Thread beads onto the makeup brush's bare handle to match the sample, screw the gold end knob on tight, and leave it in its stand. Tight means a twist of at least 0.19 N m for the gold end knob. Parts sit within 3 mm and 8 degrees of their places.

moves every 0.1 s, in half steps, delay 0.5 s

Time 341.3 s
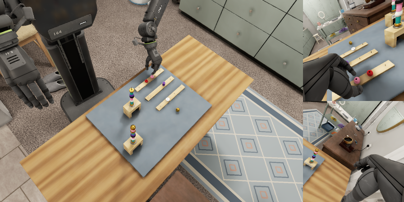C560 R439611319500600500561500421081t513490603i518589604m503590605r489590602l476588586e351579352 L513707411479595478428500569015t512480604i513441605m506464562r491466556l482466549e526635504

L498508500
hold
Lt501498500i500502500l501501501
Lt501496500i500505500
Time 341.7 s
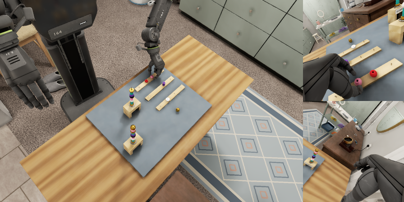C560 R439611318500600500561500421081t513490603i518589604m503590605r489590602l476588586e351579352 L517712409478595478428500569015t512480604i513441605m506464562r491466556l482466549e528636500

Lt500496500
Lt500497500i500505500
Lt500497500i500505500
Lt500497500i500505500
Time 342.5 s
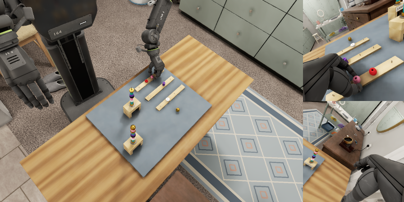C560 R439611318500600500561500421081t513490603i518589604m503590605r489590602l476588586e351579352 L517715409479595478428500569008t513476604i513446605m506464562r491466556l482467550e529637498

Lt501491498m500500497l501500498
Li501508498m500500497r500500498l501500498
Lr500500498
Lm500500497r500500498l500500498
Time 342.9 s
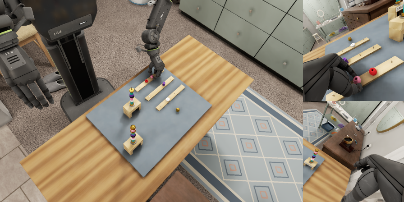C560 R439611318500600500561500421081t513490603i518589604m503590605r489590602l476588586e351579352 L517715409479595478428500569008t513476604i513448605m506464562r491466556l482467550e529637498

hold
Lm500500497r500500498l500500498
hold
L498490502t500494498i501505498m500499498r500499498l500499499
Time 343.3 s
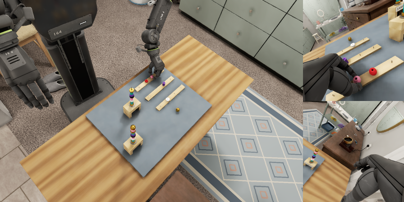C560 R439611318500600500561500421081t513490603i518589604m503590605r489590602l476588586e351579352 L517715409479595478428500569006t513475604i513449605m506463558r492466552l483467547e529637498

L498476500t499496499i500503499m500499500r500499499
L496458494m500500502r500498500
L491446483r500499501l500500501
L484434463t500496499m500501502
L474422442
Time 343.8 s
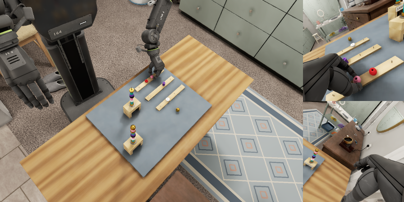C560 R439611318500600500561500421081t513490603i518589604m503590605r489590602l476588586e351579352 L517715409479595478428500569006t513475604i513449605m506463555r492467550l482467545e529637498

L467412424e527474428
L462408416t501495499i501505499e530468414
L460406414t501494498i501506498e524460404
L460406414t501493498i501507498m500499500e520458405
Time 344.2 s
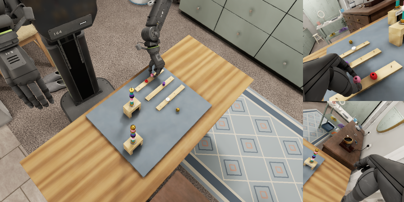C560 R439611319500600500561500421081t513490603i518589604m503590605r489590602l476588586e351579352 L517710408479595478428500569007t512475604i513448605m506463555r492465549l482466545e528635500

L460406416t500493498i501508498m500499499r500500499l500499499e511450399
L462406416t500492498i501508498m500499498r500499498
L460406414l500499498
L462406414t500491498i501509497m500500498r500499498
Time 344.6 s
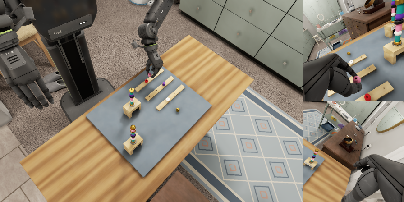C560 R439611318500600500561500421081t513490603i518589604m503590605r489590602l476588586e351579352 L512696397479595478428500569006t513475604i513448605m506464556r492465550l482466545e532632490

L460416416
L457432423e480454409
L456454433
L458478445
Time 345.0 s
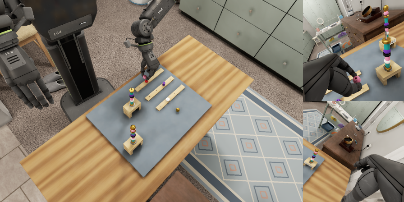C560 R439611318500600500561500421081t513490603i518589604m503590605r489590602l476588586e351579352 L506680382479595478428500569006t513474604i513449605m506463555r492465549l482466545e534624473

L467494462
L481502481t500494498i501506498
Lt500496499i501504499m500500501r500501501l501500501
Lm499500502r500501502l501501502
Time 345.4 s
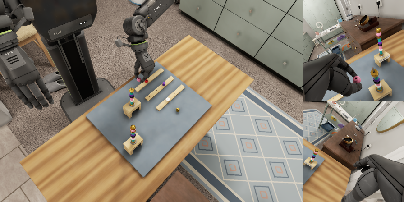C560 R439611318500600500561500421081t513490603i518589604m503590605r489590602l476588586e351579352 L500667369479595478428500569006t513474604i513449605m506463553r492464547l482465543e532615457

Lm499500503
Lr500500502
hold
hold
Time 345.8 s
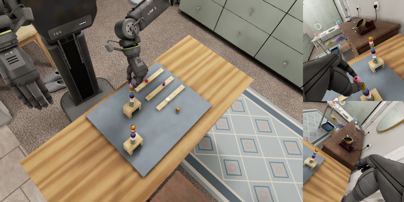C560 R439611318500600500561500421081t513490603i518589604m503590605r489590602l476588586e351579352 L494663360479595478428500569006t513474604i513449605m506463553r492464547l482465543e530613447

hold
hold
L500500504
hold
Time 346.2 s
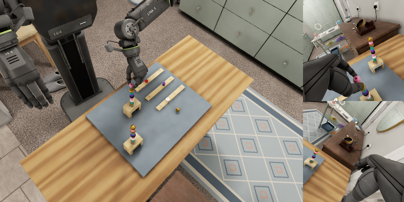C560 R439611318500600500561500421081t513490603i518589604m503590605r489590602l476588586e351579352 L493664359479595478428500569007t513475604i513449605m505463556r492465550l482466545e530613447

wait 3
L498502502
L498508502
L498512502
L498514504
L500510504
hold
hold
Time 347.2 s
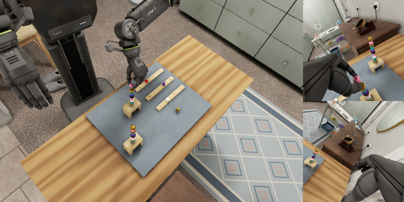C560 R439611318500600500561500421081t513490603i518589604m503590605r489590602l476588586e351579352 L494664360479595478428500569007t513475604i513449605m505463556r492465550l482466545e530613448

hold
L498506502
L498514502
L498520502
